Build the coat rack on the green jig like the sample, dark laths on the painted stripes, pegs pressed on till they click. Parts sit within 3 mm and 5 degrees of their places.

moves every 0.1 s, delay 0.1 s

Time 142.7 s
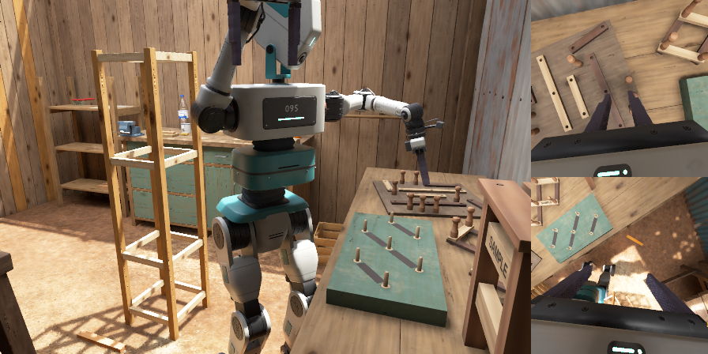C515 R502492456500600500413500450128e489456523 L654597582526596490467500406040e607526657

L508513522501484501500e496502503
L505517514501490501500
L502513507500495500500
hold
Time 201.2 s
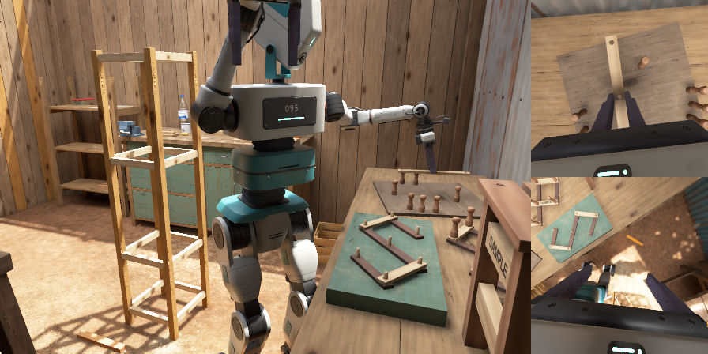C515 R502492456500600500413500450128e489456523 L677597620525596493470501404025e596547661

L463500441500527501500e507498497
L462501441500527501500e511498495
L461501441499527501500e515497492
L462501441499528501500e520494490
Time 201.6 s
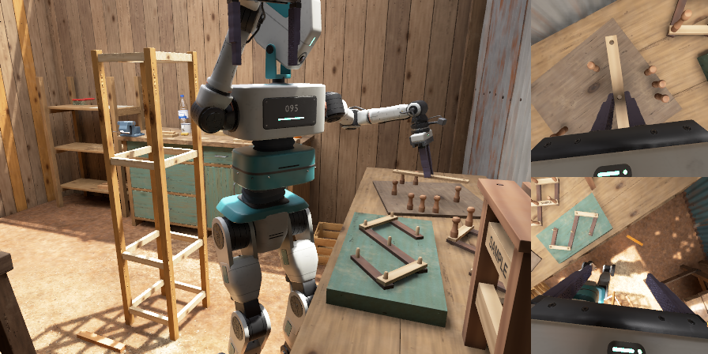C515 R502492456500600500413500450128e489456523 L662596595521597485436501424025e598546660

L462500441499528501500e527492484
L462500441499527501500e532490479
L462500441499527501500e535486476
L462500442499527500500e538481469
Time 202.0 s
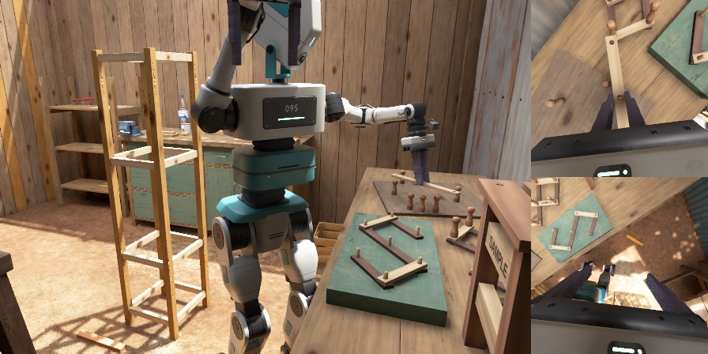C515 R502492456500600500413500450128e489456523 L645596569512597478410501456025e609543653

L462500442499527500500e540476461
L462500443499527501500e539473455
L462500443499527501500
L463500443499527501500
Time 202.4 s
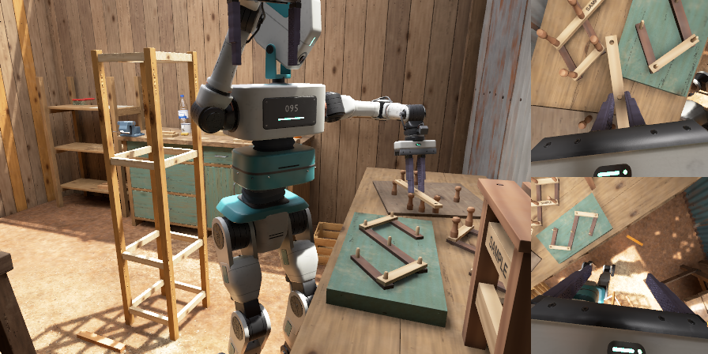C515 R502492456500600500413500450128e489456523 L629596544502597475400500495025e627532637

L463500443499527500500
L463500442499526500500e518471428
L462500442499526501500e510475426
L463499443499527501500e502483427
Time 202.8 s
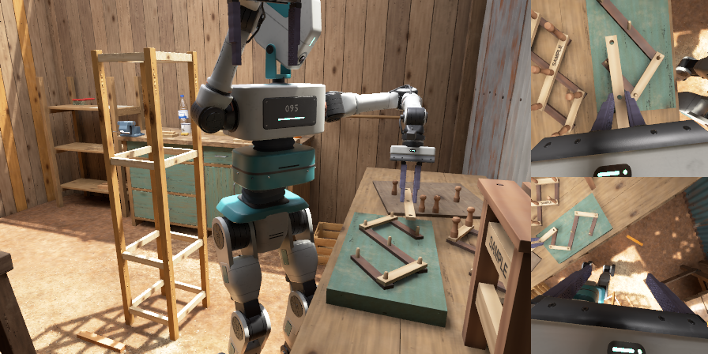C515 R502492456500600500413500450128e489456523 L615596523493597476405500530025e639519607

L463499443499527500500e495490428
L464500443498526500500e488494430
L466501448499524500500e484499437
L471503455499521500500e482505446
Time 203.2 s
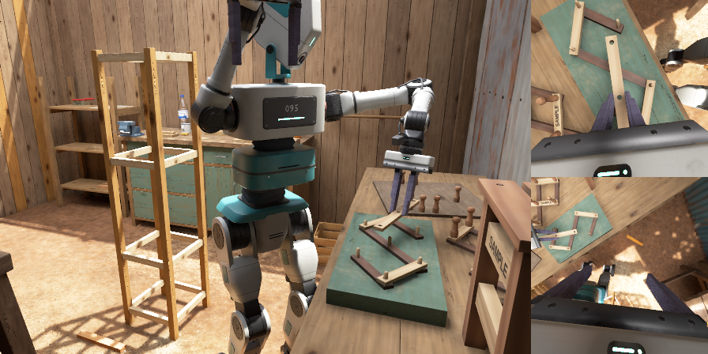C515 R502492456500600500413500450128e489456523 L597596496482597482428499569025e637513575

L481511469498514501500e486507464
L490517482498508501500e492509480
L497512492
hold
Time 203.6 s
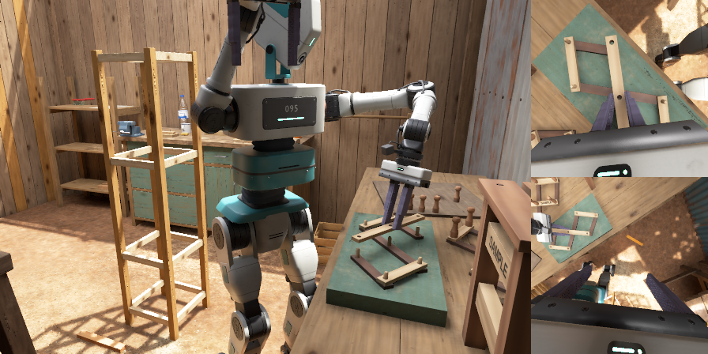C515 R502492456500600500413500450128e489456523 L587601482478597486445499584025e631516558

hold
hold
hold
L500504499
L501509499
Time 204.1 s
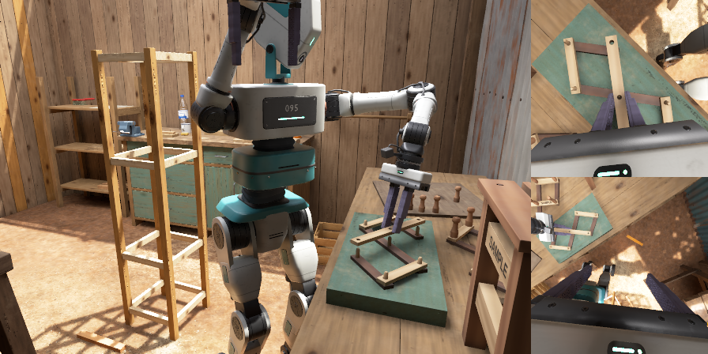C515 R502492456500600500413500450128e489456523 L587601482478596486446500584025e631517558

L501509500
L501507500
L500507500
L500508500
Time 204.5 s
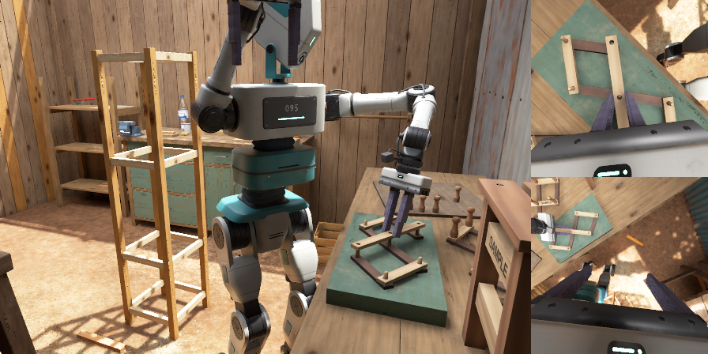C515 R502492456500600500413500450128e489456523 L588605481478597486446500584025e631518557

L500511500
L500512500
L500511500
L500507500
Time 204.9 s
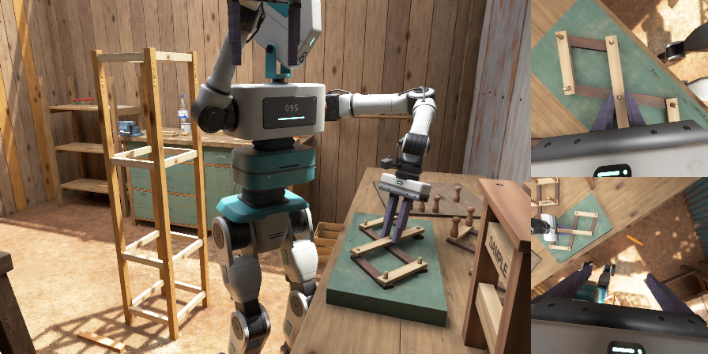C515 R502492456500600500413500450128e489456523 L587609481478597486446500584025e631521556

L500503500
hold
L500501500
hold
L500501500500500500515
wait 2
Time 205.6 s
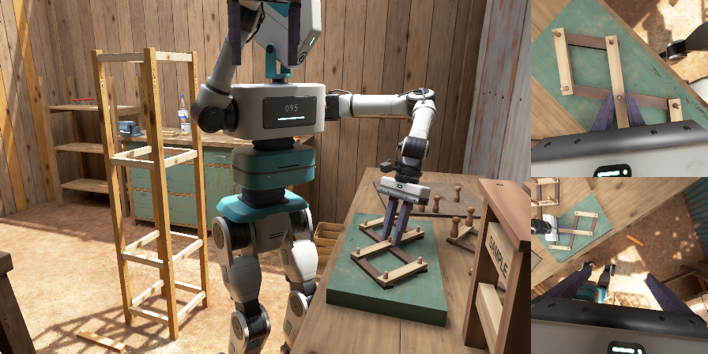C515 R502492456500600500413500450128e489456523 L588611481478597486446500584025e631521556

hold
hold
hold
L500498500
L500486500
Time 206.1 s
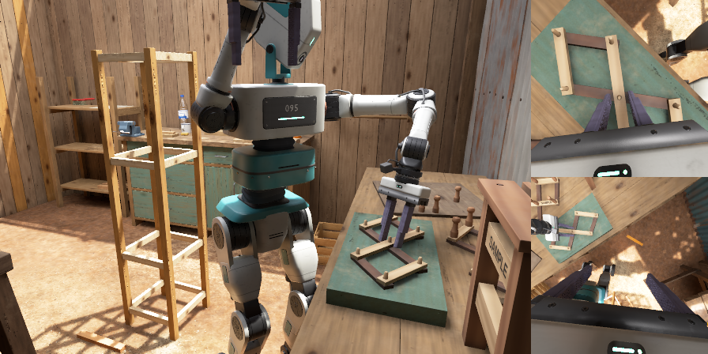C515 R502492456500600500413500450128e489456523 L588611481478597486446500584040e631522556

L501472502500501500500
L508467515500504500500
L518470530500508501500
L526480543500512502500
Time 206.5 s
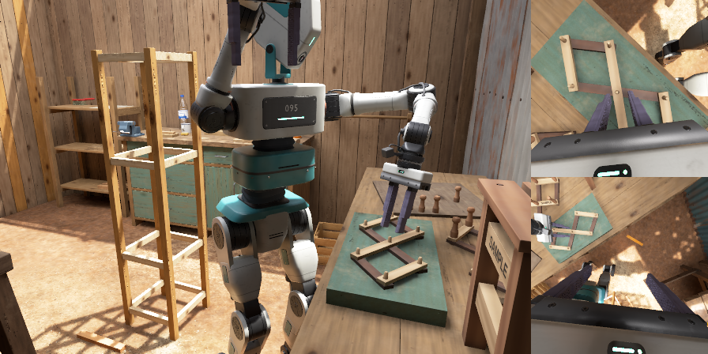C515 R502492456500600500413500450128e489456523 L590600486478597487449500586040e632517560

L532490553500515502500e516500553
L533497557500517502500
L533500558500517501500
L534501558500516501500
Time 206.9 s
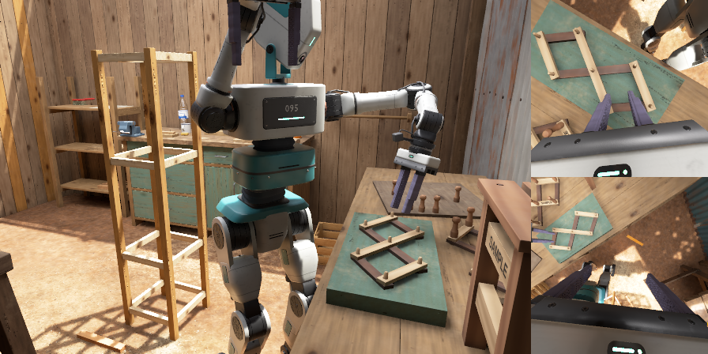C515 R502492456500600500413500450128e489456523 L603596508473596491470500595040e639517583

L535500557500516501500
L535500557501517502500
L534501558501517502500
L535501558501517501500
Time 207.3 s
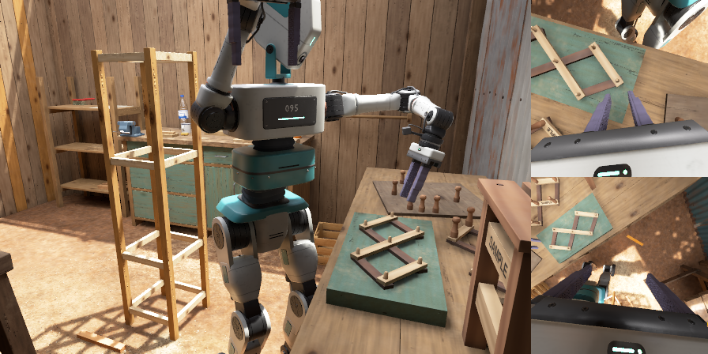C515 R502492456500600500413500450128e489456523 L618596533469595497493501600040e639522607

L535501558501517501500
L535501559502516501500
L535502558502516501500
L532505552501515501500
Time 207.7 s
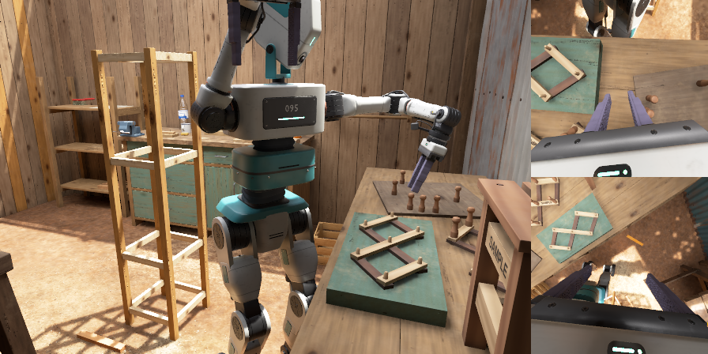C515 R502492456500600500413500450128e489456523 L632596558467594505517501598040e633527625

L527510545501513501500
L519516531502509500500
L511519518502505500500
L505514508501502499500
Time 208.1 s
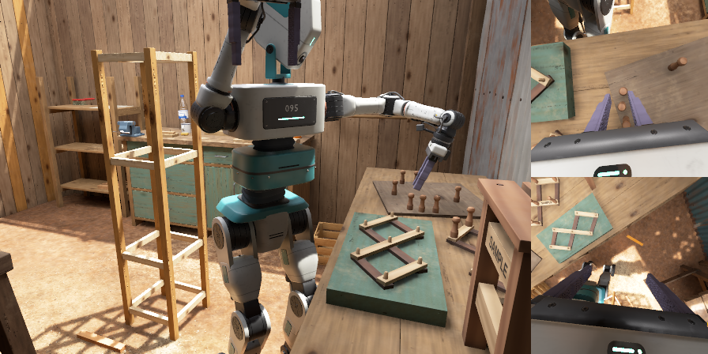C515 R502492456500600500413500450128e489456523 L642601575467594511533501594040e629529633

hold
hold
hold
hold
hold
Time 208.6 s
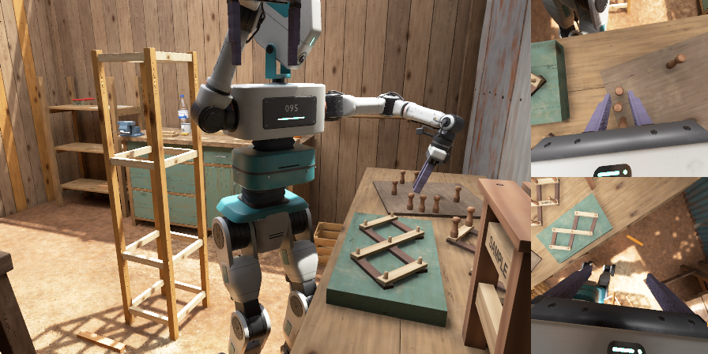C515 R502492456500600500413500450128e489456523 L643603576468594512534500594040e629529634

L497513501
L492527502
L490532504
L490529504
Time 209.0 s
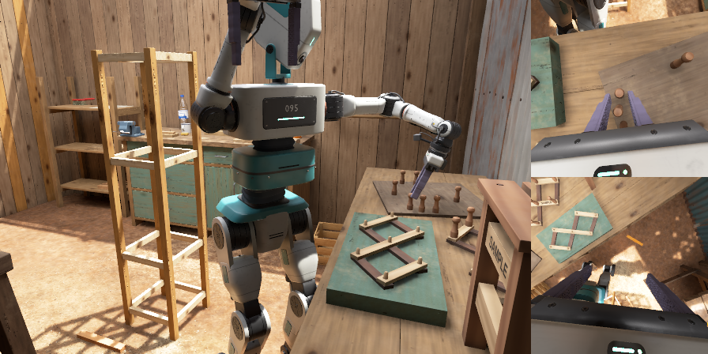C515 R502492456500600500413500450128e489456523 L641611577468594512534500594040e629529633

L492523503
L495516502
L497508501
hold
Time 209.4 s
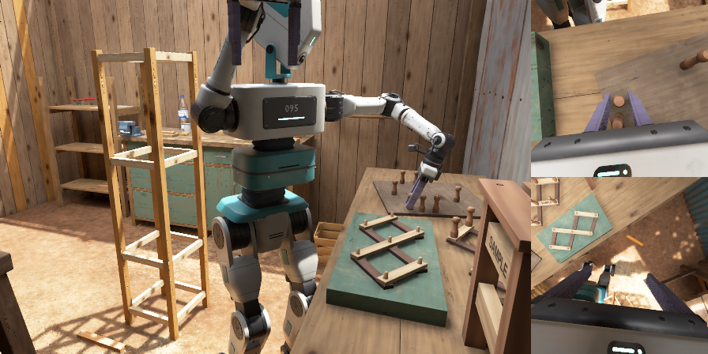C515 R502492456500600500413500450128e489456523 L638620578468594512534500594040e629529633

L500500500
L501500500500500500460
hold
hold
hold
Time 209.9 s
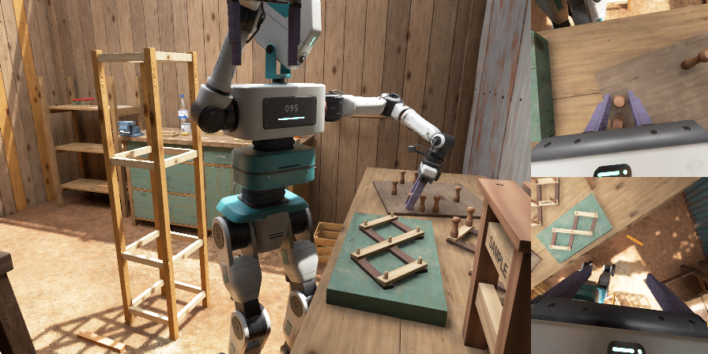C515 R502492456500600500413500450128e489456523 L638620578468594512534500594040e629529633

hold
hold
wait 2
L500486500
L500471500
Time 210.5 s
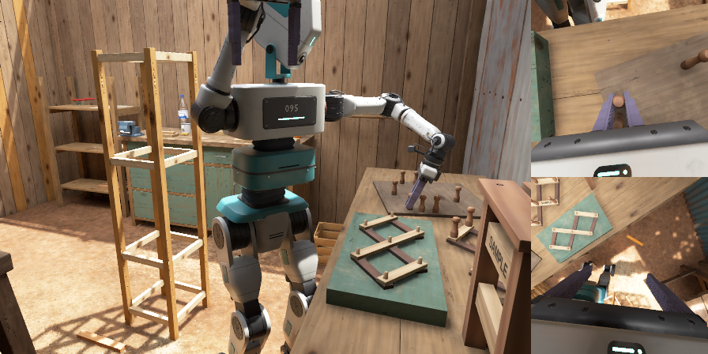C515 R502492456500600500413500450128e489456523 L638620578468594512534500594022e629529633

L499458500
L497453496500499501500
L489458479500493501500
L480469460501487501500
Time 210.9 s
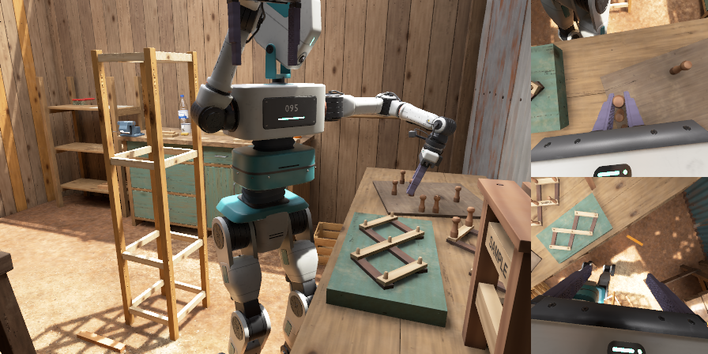C515 R502492456500600500413500450128e489456523 L637603577468594511534500594022e627529637

L473482447501483501500
L471492442500481501500
L470498442499481500500
L470500441499481500500e513494465
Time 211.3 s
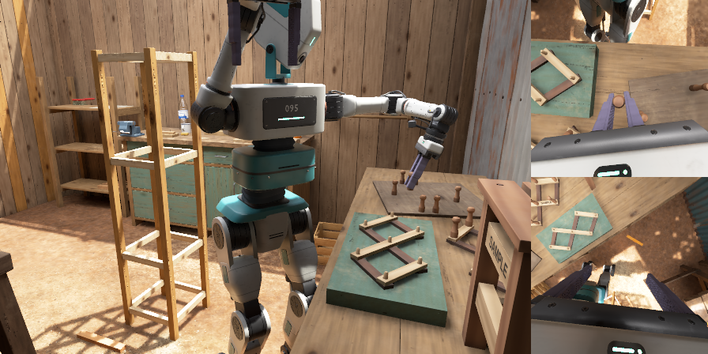C515 R502492456500600500413500450128e489456523 L627594556466594505511499599022e633527626

L471500440499480500500e512492462
Re500501499 L472501440499480500500e510492459
L472501441499480500500e508493457
L472500441499480500500e505493454
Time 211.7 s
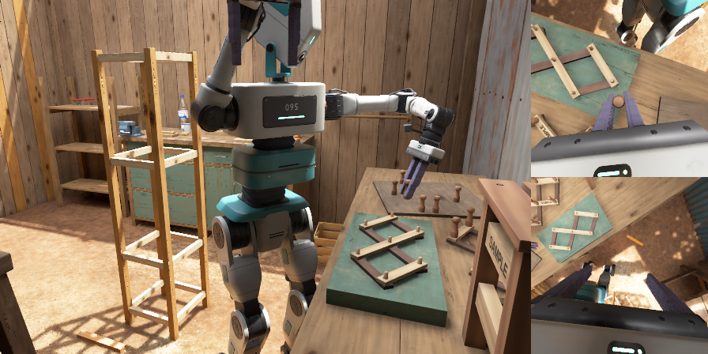C515 R502492456500600500413500450128e489456523 L615594531467594495482499598022e639524609

Re500499500 L471500441498481501500
L472500440498481500500
L473501440499480500500
L473501440499480500500
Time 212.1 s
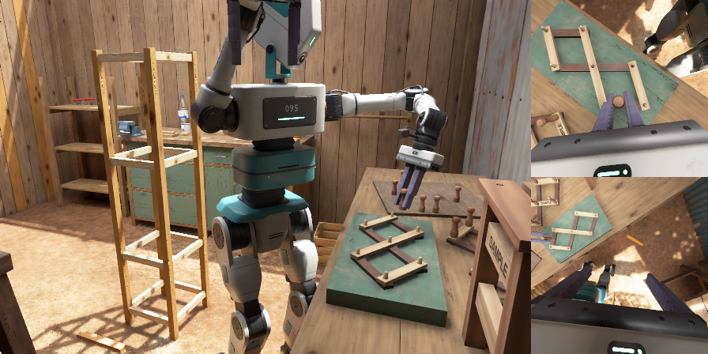C515 R502492456500600500413500450128e489456523 L602594506470594485455499589022e640520588

L473500440499480500500
L472500441499480500500
L473501441498480500500
L473501441498481499500
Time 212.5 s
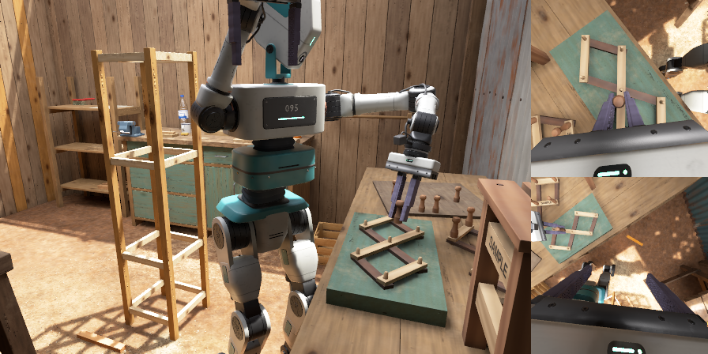C515 R502492456500600500413500450128e489456523 L590594480475594478431499572022e634518564

L474501441499481499500
L474500442499481500500
L477501447499482500500
L481503455498485499500
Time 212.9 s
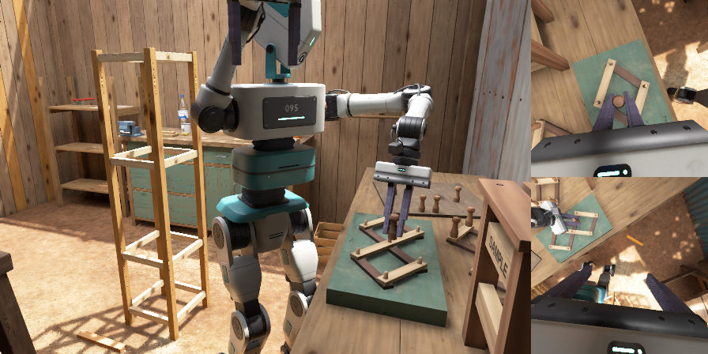C515 R502492456500600500413500450128e489456523 L579594455482594472413499550022e621518542

L487510468498489499500
L494516481499494500500
L499512492499497500500
hold
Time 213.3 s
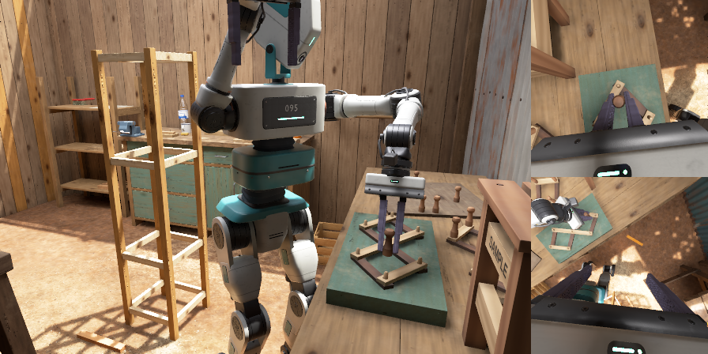C515 R502492456500600500413500450128e489456523 L572598441488594469406499535022e608521531

hold
hold
L498501492
L495502485
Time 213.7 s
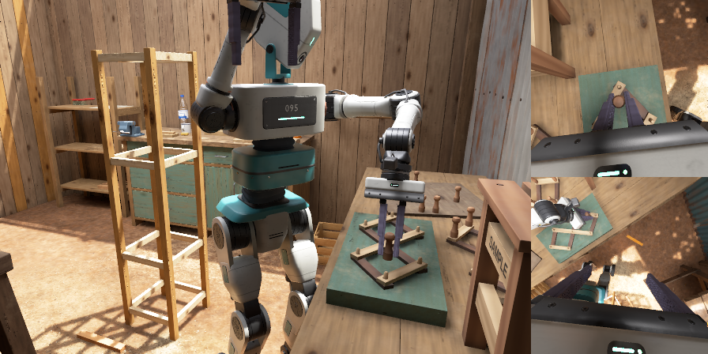C515 R502492456500600500413500450128e489456523 L572599441488594468406500534022e608521531

L493503483
L494504484
L496505489
L498506494
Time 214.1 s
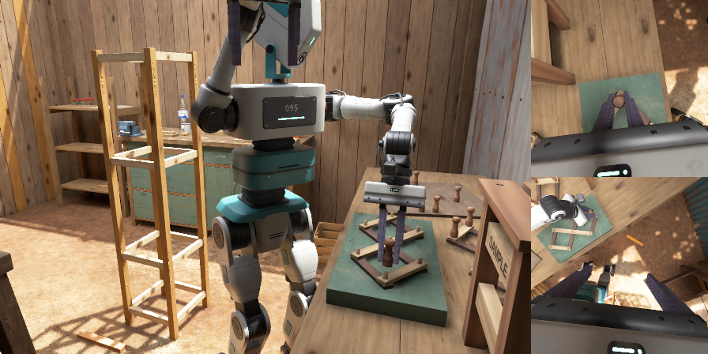C515 R502492456500600500413500450128e489456523 L570600434488594468406500534022e601524526

L500507497
L500507499
L500507500
L500507500
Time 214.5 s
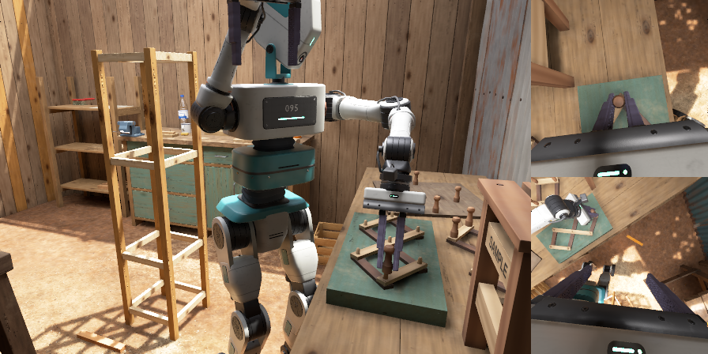C515 R502492456500600500413500450128e489456523 L569603432488594468406500534022e599526525

L500507501
hold
hold
L500504501
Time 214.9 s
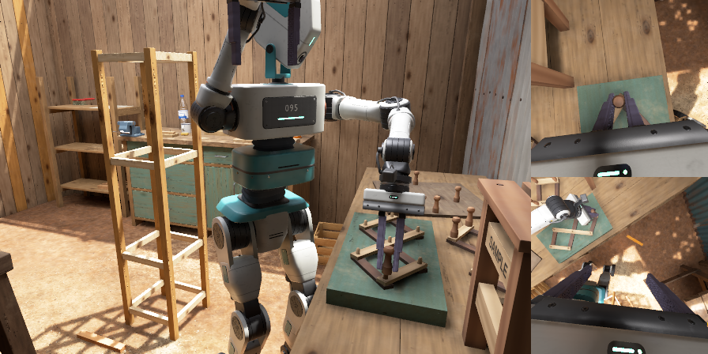C515 R502492456500600500413500450128e489456523 L569603432488594467406500534022e599527525

L500501501
L500501499
hold
L500502499
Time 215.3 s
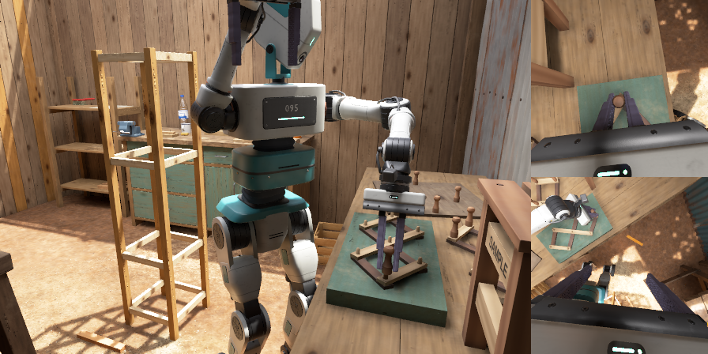C515 R502492456500600500413500450128e489456523 L569603432488594468406500534022e599527525

L501502500
L502502501
hold
L501502502
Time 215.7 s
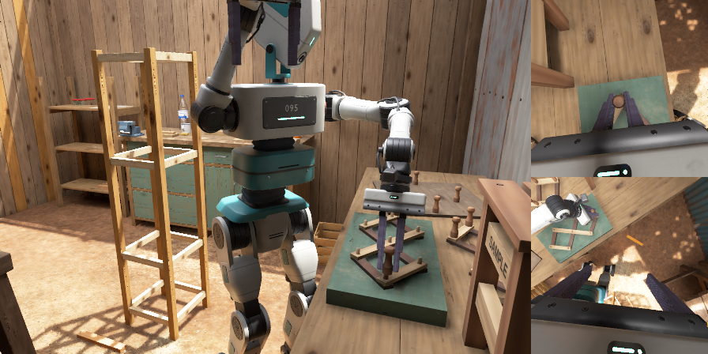C515 R502492456500600500413500450128e489456523 L570603432488594468406500534022e599527525

hold
L500502502
L499502502
L499503501
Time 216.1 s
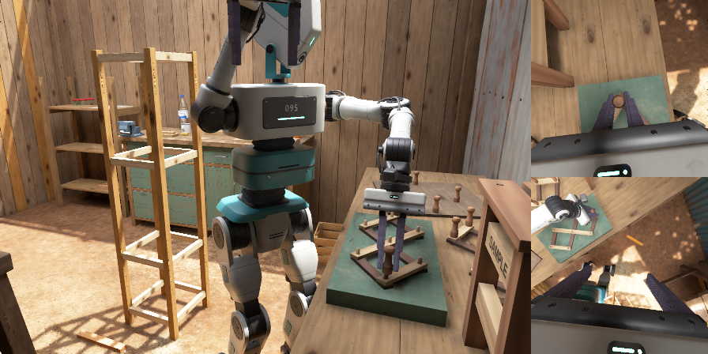C515 R502492456500600500413500450128e489456523 L569603432488594467406500534022e600526525

L498503500
L498503499
L499503499
L500503499
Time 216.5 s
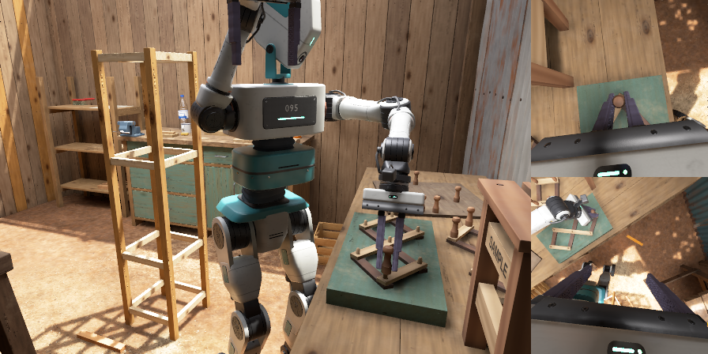C515 R502492456500600500413500450128e489456523 L569603432488594467406500534022e599526525

L500503499
L501503500
L501504501
L501506501
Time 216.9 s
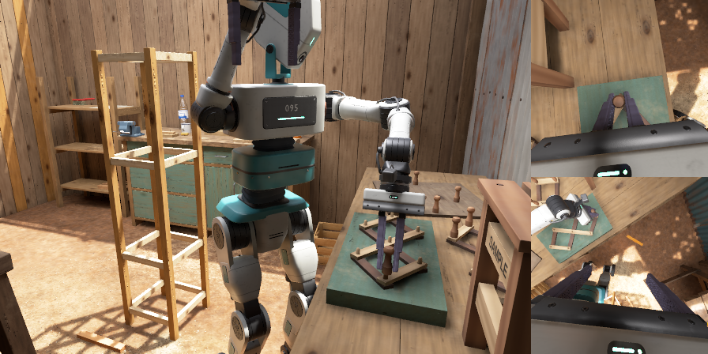C515 R502492456500600500413500450128e489456523 L569603432488594468406500534022e599527524

L500507501
hold
hold
L501504501
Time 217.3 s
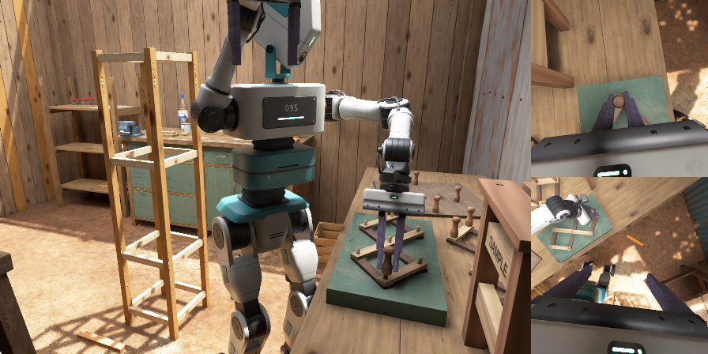C515 R502492456500600500413500450128e489456523 L569603432488594467406500534022e599527525

L500501501
L499501499
L499501497
L500502498
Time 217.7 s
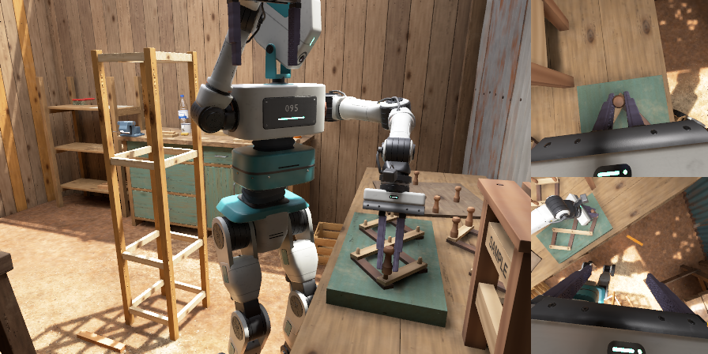C515 R502492456500600500413500450128e489456523 L569603432488594468406500534022e599527524

L502502499
L503502501
L503502502
L502502502
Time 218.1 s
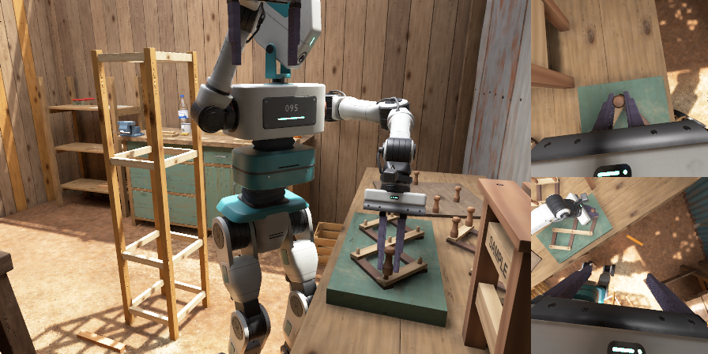C515 R502492456500600500413500450128e489456523 L570603431488594468406500534022e599527524

L502502503
L501503503
L501503503
L500503502
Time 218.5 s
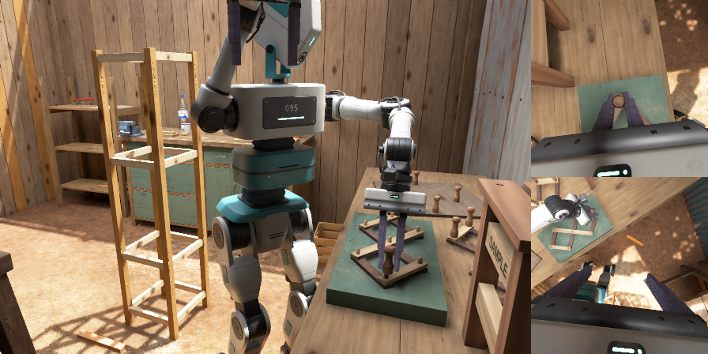C515 R502492456500600500413500450128e489456523 L570603432488594467406500534022e600527525

L499503502
L498503501
L498503500
L498503499
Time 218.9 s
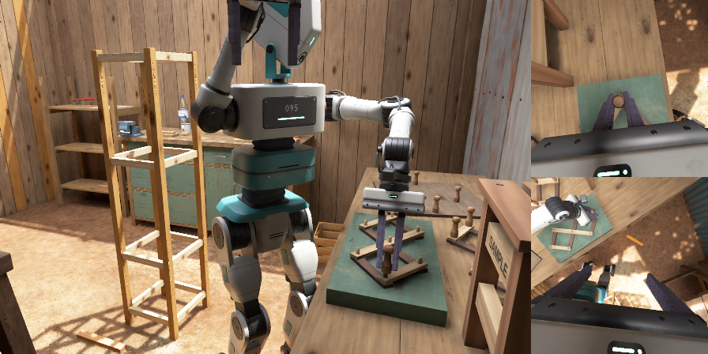C515 R502492456500600500413500450128e489456523 L569603433488594467406500534022e600526525

L498503499
L499503498
L500503498
L500503498
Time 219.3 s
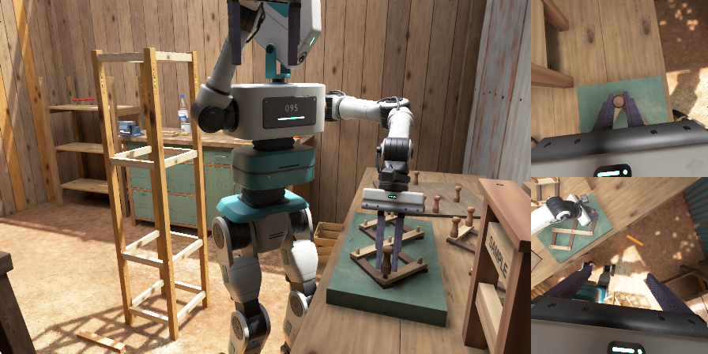C515 R502492456500600500413500450128e489456523 L569603432488594467406500534022e599526524

L501503499
L501503501
L501504503
L501506503
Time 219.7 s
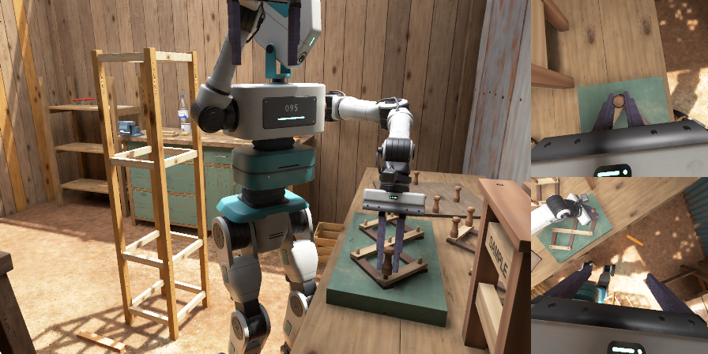C515 R502492456500600500413500450128e489456523 L569603432488594468406500534022e599527524

L501507501
hold
hold
hold
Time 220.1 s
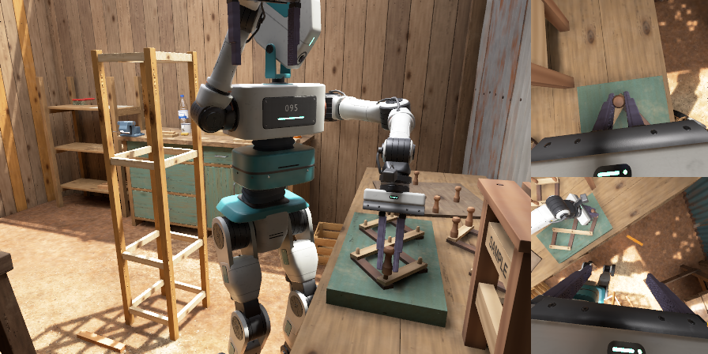C515 R502492456500600500413500450128e489456523 L569603432488594467406500534022e599527525

L500504502
L500501501
L500501499
L499502497
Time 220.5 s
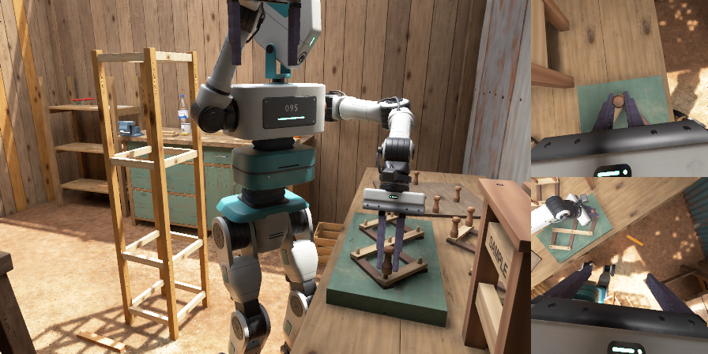C515 R502492456500600500413500450128e489456523 L569603432488594467406500534022e599527525

L500502498
L502502499
L504502500
L504502502
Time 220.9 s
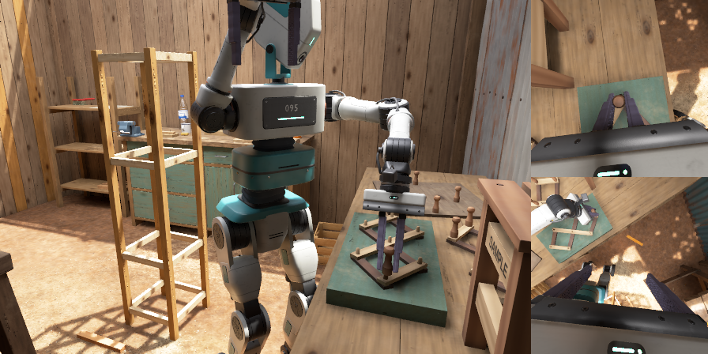C515 R502492456500600500413500450128e489456523 L569603431488594468406500534022e598527524

L504502503
L503502503
L501503503
L500503504
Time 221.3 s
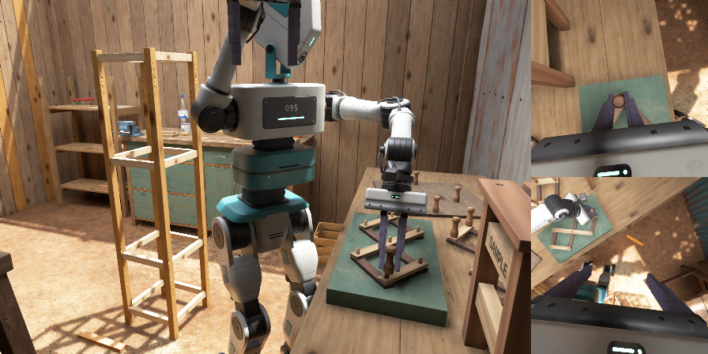C515 R502492456500600500413500450128e489456523 L570603432488594467406500534022e600527525

L499503503
L498503502
L497503501
L498503500
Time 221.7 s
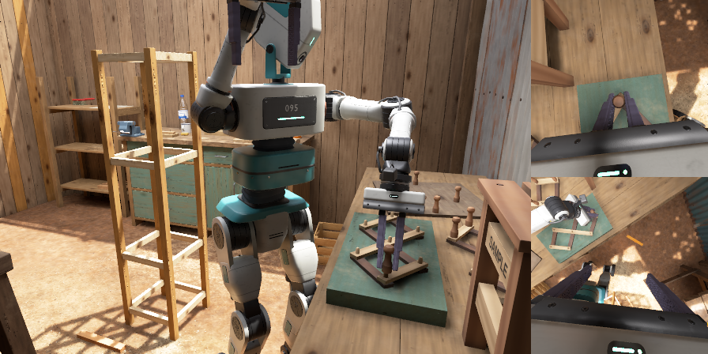C515 R502492456500600500413500450128e489456523 L569603433488594467406500534022e600526525

L498503499
L498503498
L498503497
L499503497
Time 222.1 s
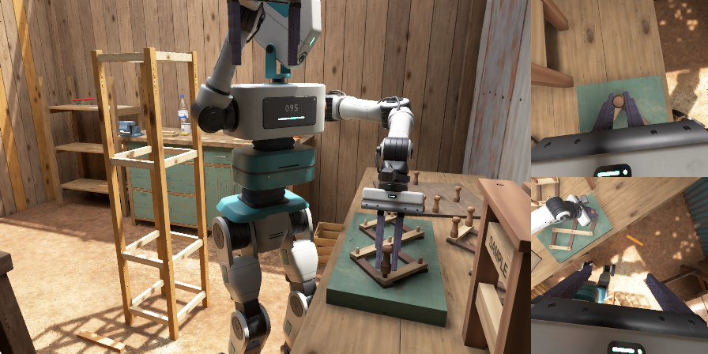C515 R502492456500600500413500450128e489456523 L569603432488594467406500534022e599526525

L500503497
L502503498
L502503501
L501504503
